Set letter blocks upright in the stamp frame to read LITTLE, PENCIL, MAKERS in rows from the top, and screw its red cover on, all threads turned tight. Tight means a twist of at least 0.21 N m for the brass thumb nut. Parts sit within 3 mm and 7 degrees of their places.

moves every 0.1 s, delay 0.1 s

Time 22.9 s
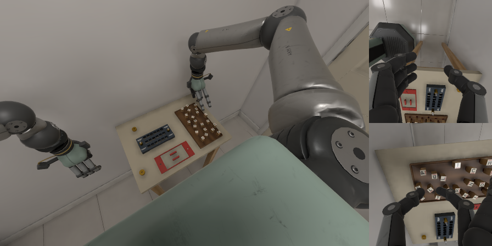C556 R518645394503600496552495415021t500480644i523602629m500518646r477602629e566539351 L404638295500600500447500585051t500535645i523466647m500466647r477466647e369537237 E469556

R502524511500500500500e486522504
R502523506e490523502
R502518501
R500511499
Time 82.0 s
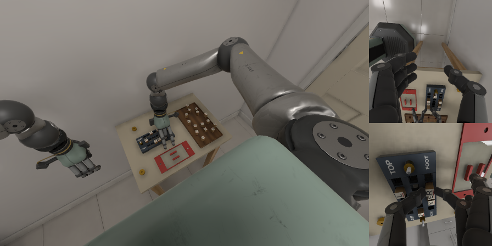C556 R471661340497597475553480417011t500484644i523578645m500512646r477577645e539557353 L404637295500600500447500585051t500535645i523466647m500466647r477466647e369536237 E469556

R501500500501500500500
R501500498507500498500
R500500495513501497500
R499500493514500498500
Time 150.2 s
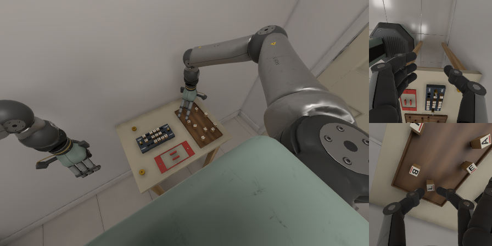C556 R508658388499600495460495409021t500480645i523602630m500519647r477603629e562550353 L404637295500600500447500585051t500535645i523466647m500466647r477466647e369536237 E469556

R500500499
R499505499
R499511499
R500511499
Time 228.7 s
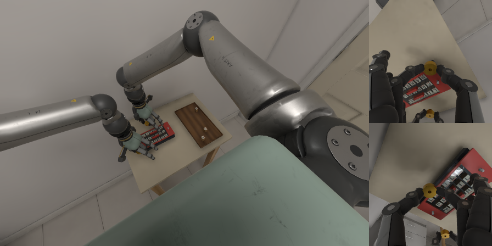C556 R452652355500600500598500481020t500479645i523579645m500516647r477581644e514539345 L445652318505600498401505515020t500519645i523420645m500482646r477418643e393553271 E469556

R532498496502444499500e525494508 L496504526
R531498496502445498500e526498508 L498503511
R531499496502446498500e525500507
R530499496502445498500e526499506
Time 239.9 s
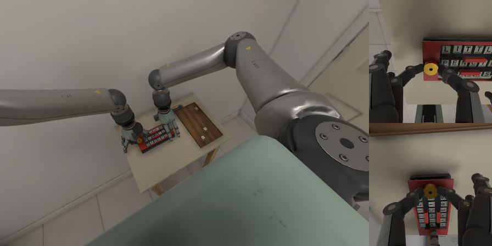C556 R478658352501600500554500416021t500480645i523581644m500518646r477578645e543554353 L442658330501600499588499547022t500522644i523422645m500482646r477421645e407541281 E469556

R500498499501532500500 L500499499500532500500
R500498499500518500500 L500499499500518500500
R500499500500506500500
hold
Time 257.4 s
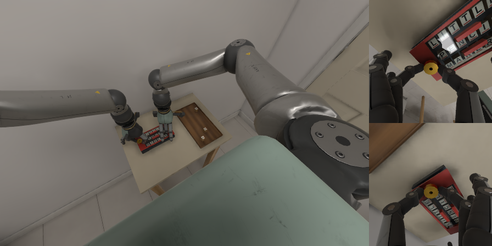C556 R477659352501600500504500400025t500479645i523578645m500521647r477581644e543558353 L441658330501600499599499486024t500522646i523423645m500480647r477422645e407541280 E469556

R499499498500457500500t500495500i500508496m500505500r500507496e496491500 L500499499500455500500t500506499i500491495m500494500r500491495
R500499498500448500500i500516491m500504500r500512493 L500499499500447501500i500486493m500495500r500486492
R500499498500445500500i500516490r500515490 L501499498499444501500t500503499i500482489r500486492
R501500498500445500500t500498500i500515490r500513491 L501500499499442500500t500501500i500486491r500488493
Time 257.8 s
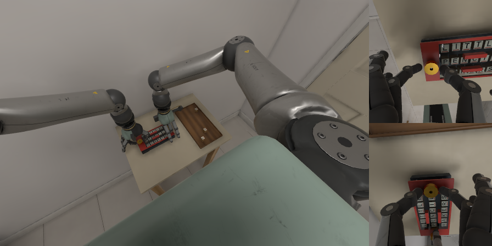C556 R477660352501600500553499415031t500476645i523582643m500524647r477585642e542556353 L441659330502600500593499537032t500526645i523418642m500476647r477417642e404547279 E469556

R500499499500445500500i500510493r500508493e492487501 L501499499499442500500t500499500i500490492r500491493
R500499499499445500500i500507495r500506494 L500499499499443501500i500493495r500492494
R500498498499444499500 L500499499499443501500
R500498498500444500500r500503497 L500499499500443501500
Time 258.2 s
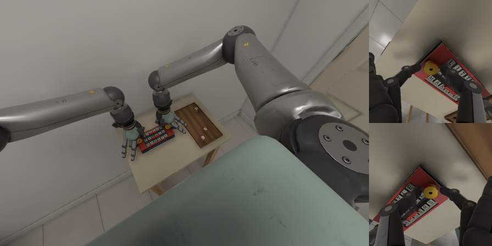C556 R477659352501600500598499482035t500473645i523600631m500526646r477599633e540549353 L442658330502600499532500595035t500528645i523401632m500474647r477402633e401555277 E469556

R500499499500445500500i500502498r500502499 L500499499500443501500r500496497e500508499
R501499499500445500500 L501499499499443500500e501502500
R500499499500445500500 L501499499499443500500e502499501
R500500499500446500500 L500500499499444501500e503502502
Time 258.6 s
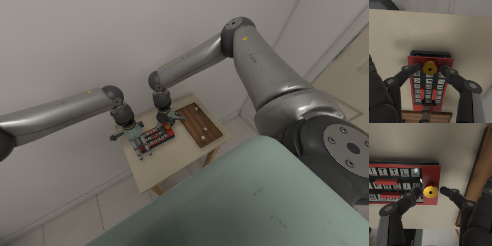C556 R478659352501600500580499561035t500473645i523601631m500526646r477603629e538544353 L442658331501600500449501586035t500527645i523398629m500474647r477399630e400559276 E469556

R500499499499456500500 L500499499500454501500
R501499499499467499500 L500499498500465500500e500499500
R500498499500481500500 L500499499500480500500
L500499499
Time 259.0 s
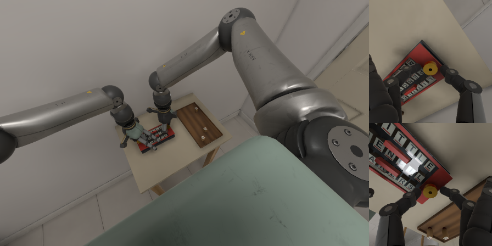C556 R478658352501600499519501598035t500473645i523601631m500526646r477603629e535540352 L442658330501600499404501527035t500527645i523398630m500474647r477397629e400559276 E469556

hold
hold
R500500499501500499500t500502500i500502498m500499500 Lt500498500m500502500
Rt500505500m500495500 L500500499t500495500m500505500
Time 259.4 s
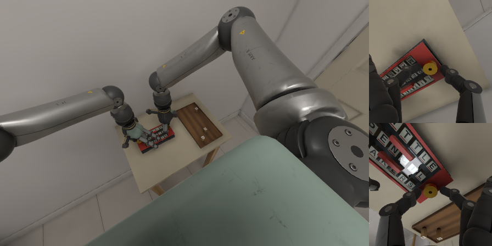C556 R478658352501600499509501600035t500473645i523601631m500526646r477603629e535539352 L442658331501600499401501517035t500527645i523398630m500474647r477397629e400558276 E469556

R499500499 Lm500505500
Rt500505500m500495500 Lt500495500m500505500
Rt500505500m500495500 Lt500495500m500505500
Rt500499500m500495500 Lt500495500m500501500
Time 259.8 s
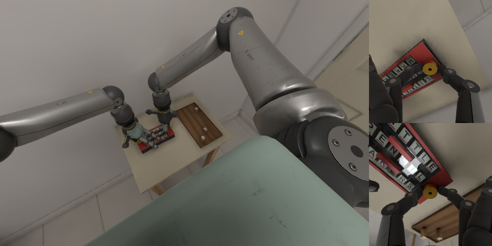C556 R477659352501600500509500600026t500477645i523600631m500521646r477603629e534540352 L442658331501600499401501517026t500523645i523398630m500479647r477397629e401559276 E469556

Rt500502499m500497499 Lt500499500m500502499
R500499499500501500500t500507498i500501499m500491497r500498501 Lt500496498m500508497r500502502
R500499498500507500500t500512496i500497502m500485494r500495504 L500499499500506500500t500492497i500504503m500515495r500506505
R500499498500515500500t500513495i500494505m500483493r500494505 L500499499500515500500t500489496i500506505m500520493
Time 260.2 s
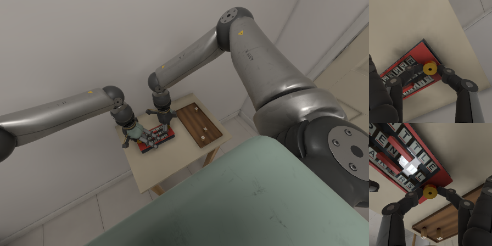C556 R477659352501600500509500600024t500478645i523600632m500519647r477602630e534540352 L442658331501600499401501517023t500521645i523398630m500480647r477397629e401559276 E469556

R501499499501526500500t500513496i500494505m500482493r500494505 L500499499501527500500i500506505m500518493r500506505
R500499499501537500500t500512496i500495503r500494505 L500499499501537499500t500489496i500506505m500518493r500506505e503487503
R500499499500546500500i500496503r500493505 L499499498501546499500i500506505r500506505
R500499499500551500500i500497502r500493505 L499499498501553500500i500507505r500507505
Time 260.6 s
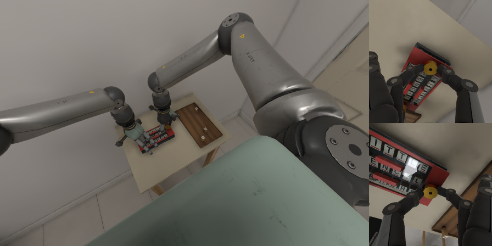C556 R478659352502600500553499585022t500479645i523591639m500519646r477594636e536543352 L442658331502600500420502560020t500520644i523405636m500482646r477405636e401556277 E469556

R500498499501553500500i500495503r500494504e503509501 L500499498501555500500
R500499498501553500500i500498501r500494503 L500499498500555500500
R500499498501554501500i500498501r500496502 L499499498501557500500i500503502r500503502
R500498499501553501500i500497502r500496502 L499499498501556499500i500503502e508483504
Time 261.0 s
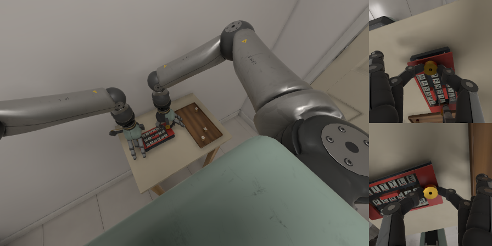C556 R478659352502600500598498521022t500479645i523587641m500519646r477586642e538547353 L442658331501600499490501599020t500520644i523411640m500482646r477411640e404549279 E469556

R500498499500552500500i500496502r500495502 L499499498501555499500
R499499498500553500500 L499499498501556500500
R499499499501554500500r500496502 L499499498501556500500e507493503
R499498499501554500500i500498501r500497502 L499499498501556499500e502500501
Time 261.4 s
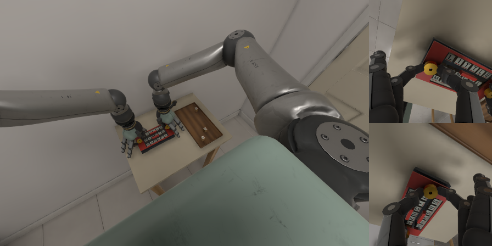C556 R477659352501600499584499445022t500479645i523583643m500519646r477580644e541553353 L442658330501600500567500574020t500520645i523414642m500482646r477413641e407541280 E469556

R499498499501553500500i500497501 L499499498501555499500e502500501
R499499499501551501500 L499499498501553500500e501501501
R499499499500544501500 L499499498501546500500e499504500
R499498499500532500500i500497501 L499499499500534499500e499505500
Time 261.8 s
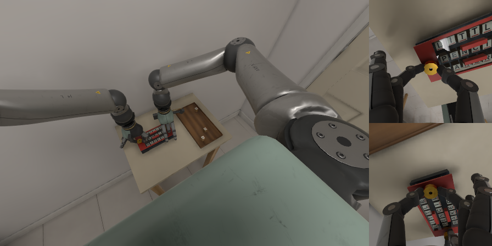C556 R477659352501600500522499402022t500480645i523580644m500519646r477578645e543558353 L442659330501600500600499503020t500521645i523414642m500482646r477413641e408540281 E469556

R499498499501518500500 L499499498500519500500
hold
Lt500488496m500516494r500499499
hold
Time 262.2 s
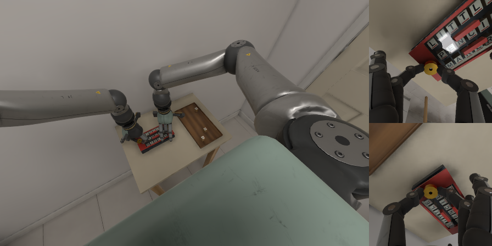C556 R477659352501600500499500400022t500480645i523578645m500519646r477578646e544559353 L442659330501600499598499479020t500521645i523414642m500482646r477413641e407541281 E469556

Rt500508497m500486495 Lt500491497m500512496
Rt500503499m500495499 Lt500497499m500504499r500500501
R499498499500499500500t500499500m500501500 L499499498500499500500t500501500m500499500
R499498499500496500500 L499498498500496500500
R499498499500492500500t500499500 L499498499500492500500t500501500
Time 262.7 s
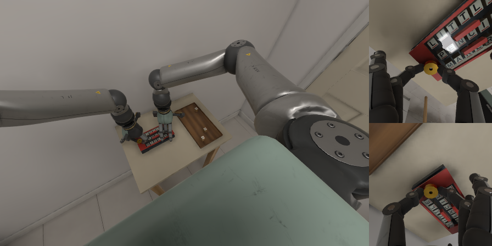C556 R477659352501600500500500400025t500479645i523578645m500521647r477578646e544559353 L441658330501600499598499480023t500522645i523414642m500481646r477413641e407541281 E469556

R500498498500480500500t500499500m500500499 L500499499500480500500m500499500
R500498498500468500500t500497500m500502500 L500499499500467500500t500502500m500497500
R500499499500457499500t500495500i500508496m500504500r500508496e495490500 L500499499500455500500t500504500i500495496m500495500r500495497
R500499499500448499500i500514492r500514492 L500498499500447500500t500505500i500491494m500495500r500492495
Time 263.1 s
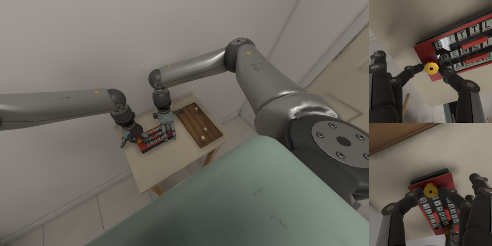C556 R477659352500600499528499404026t500478645i523578645m500522646r477578646e544558353 L441658330501600499600499509026t500524645i523414642m500480646r477415642e406543280 E469556

R500499498500444499500i500514492r500514492 L501499498499443500500i500487491r500487490
R500500497499446500500t500498500i500513492r500512492 L501500499499443500500t500501500i500490492
R501499499500445500500i500510494r500510492e495487500 L500499499499443501500r500490492
R501499499500445500500i500508494r500508494 L500499499499443501500i500496497
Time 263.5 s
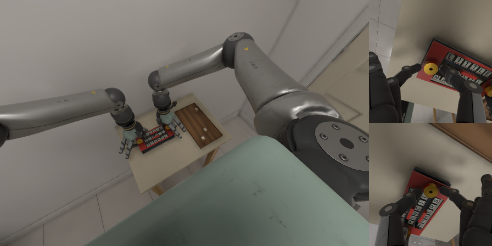C556 R477660352501600499592499462034t500473645i523595635m500525647r477594636e541554353 L442659330502600499552500585035t500528645i523403634m500475646r477403634e402552278 E469556

R500499499500445500500i500506495r500507494 L501499499500442501500i500494495r500496497
R500498498499444500500 L500499499500442501500
R500499498500444499500 L500500499499442500500e500509499
R500499499500445500500e489486498 L501499499499443500500i500498498e501503500
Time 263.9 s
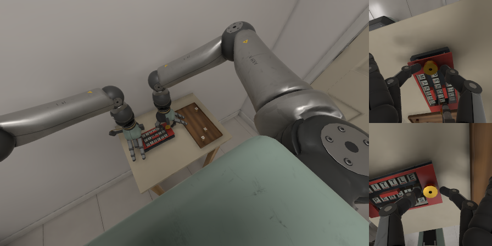C556 R477659352501600500590499543035t500473645i523602630m500525647r477602630e539548353 L442658331501600500469501595035t500528645i523399630m500475646r477398630e400558276 E469556

R500499499500445500500 L501499499499442501500r500499499e503499502
R500499499500446500500 L500499499499443501500e503501502
R501499498500456499500 L500499499500454500500i500498498e501500501
R500499499500467500500 L500499498500466500500e500498500
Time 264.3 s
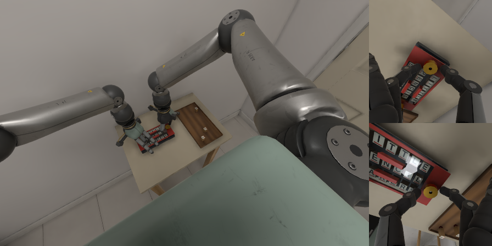C556 R477658352501600500532499595035t500473645i523602630m500525647r477602629e536541352 L442658331501600499408501540035t500528645i523400631m500475646r477399630e401559276 E469556

R500499499500481500500 L500500498500481500500i500497497r500498498
L500499499500494500500
R500499499
L500499499
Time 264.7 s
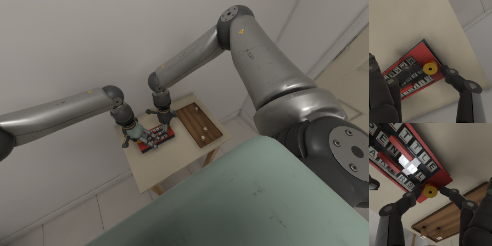C556 R478658352501600501509499600035t500473645i523602630m500525647r477602629e534539352 L442658331501600499401501517035t500528645i523399631m500475646r477399631e400558276 E469556

Rt500501500m500498500 Lt500498500i500498498m500501500r500498498
Rt500505500m500495500 L500500499t500494500m500505500
R500500499m500495500 L500501499
Rt500505500m500495500 Lt500495500m500505500r500498498
Rt500505500m500495500 Lt500495500m500505500
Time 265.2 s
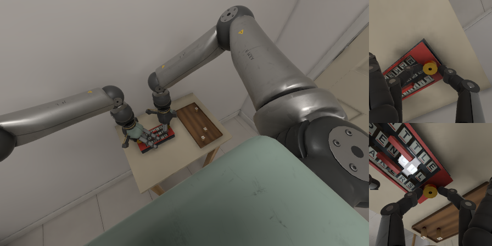C556 R478659352501600501509499600027t500477645i523602630m500521647r477602629e534539352 L442658331501600499401501517026t500523645i523400632m500479646r477399631e401558276 E469556

Rt500501500m500499500 Lt500495500m500501500
Rt500504499i500499501m500493498r500499501 L500499499500499500500t500499500
Rt500508497i500494505m500486495r500494505 Lt500495498i500498498m500508497r500498498
Rt500512496m500482493 L500500498500501500500t500491497i500501501m500515495r500501501
R500499498500506500500i500494505r500494505 L500500498500507500500t500488495i500504504m500519493r500505504
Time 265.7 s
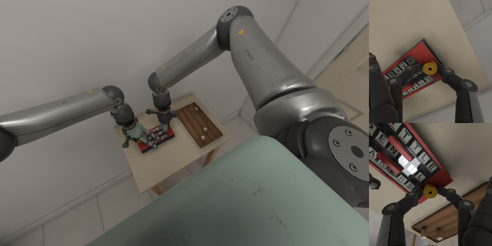C556 R478659353501600501509499600024t500478645i523601631m500519647r477601631e534539352 L442658331501600499401501516023t500520645i523401632m500480647r477400632e401558276 E469556

R500499498500515500500t500512496i500494505m500482493r500494505 L500499499501515500500i500506505r500507505
R500499499500527500500i500493505r500493505 L500499499501527500500i500507505r500507505
R500499499500537500500i500493505r500493505 L500499498501537500500i500506504r500507505
R500499498500546500500r500493504 L500499498500547500500i500505503r500507504e507485506
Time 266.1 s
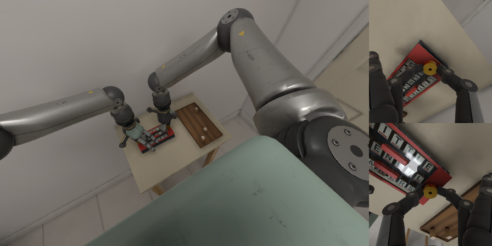C556 R477659352501600500531499595022t500479645i523593637m500519646r477593637e535541352 L442658331501600500408501539020t500519645i523406637m500481646r477407637e401557277 E469556

R500499498501551500500i500495503r500493504 L500499498500553500500i500505503r500507504
R500499498501552500500 L500499498501556499500i500506504r500505503
R500499498501552500500r500494503 L499499498501556499500i500506503r500506503
R499499498501553500500i500497501r500495503 L499499498501556499500
